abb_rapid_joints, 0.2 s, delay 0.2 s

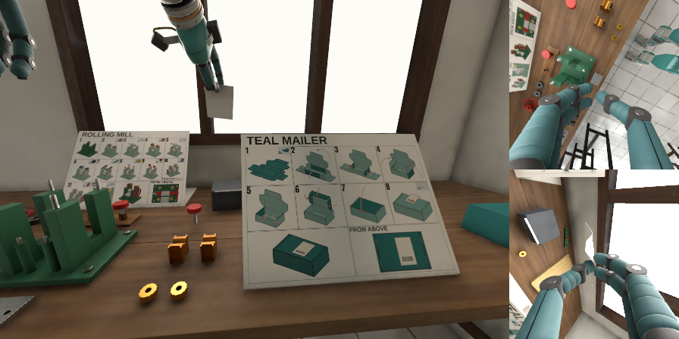R joints 120 19 -84 62 -126 79 -105, 671 60 385, 84 -17 -52, 53 6 85, 0, tips 0 -8 145, 12 7 146, -12 6 146. L joints 118 79 -85 93 -67 99 -117, 462 300 361, 3 1 -100, -92 -39 -3, 4, tips 0 11 146, 12 -10 147, -12 -10 146. Torso joints 477. Base. Head -4 14. Camera 201 -5 281, 97 -7 -24, -7 -100 0
T_ROB_R: MoveAbsJ [119.7,18.7,-84.3,61.8,-126.2,79.4,-104.6], vmax, fine, tool0;
T_ROB_R: g_MoveTo 0.0;
T_ROB_R: Set_thumb [0.0,-7.5,145.2];
T_ROB_R: Set_index [11.5,7.1,146.3];
T_ROB_R: Set_middle [-11.5,5.7,146.3];
T_ROB_L: MoveAbsJ [118.3,78.6,-85.4,93.2,-67.3,99.0,-116.6], vmax, fine, tool0;
T_ROB_L: g_MoveTo 3.8;
T_ROB_L: Set_thumb [0.0,10.9,145.5];
T_ROB_L: Set_index [11.5,-10.4,147.0];
T_ROB_L: Set_middle [-11.5,-9.7,146.5];
Set_torso [476.9];
Set_base [0.0,0.0,0.0];
Set_head [-3.9,14.0];

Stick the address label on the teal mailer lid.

T_ROB_R: MoveAbsJ [119.7,18.8,-84.3,61.9,-126.2,79.4,-104.6], vmax, fine, tool0;
T_ROB_R: Set_thumb [0.0,-5.2,144.2];
T_ROB_R: Set_index [11.5,4.9,145.3];
T_ROB_R: Set_middle [-11.5,3.6,145.3];
T_ROB_L: MoveAbsJ [118.3,78.4,-85.4,93.2,-67.3,99.0,-116.4], vmax, fine, tool0;
T_ROB_L: Set_thumb [0.0,11.6,145.5];
T_ROB_L: Set_index [11.5,-10.3,147.1];
T_ROB_L: Set_middle [-11.5,-9.6,146.5];
Set_base [1.7,-20.4,-0.7];
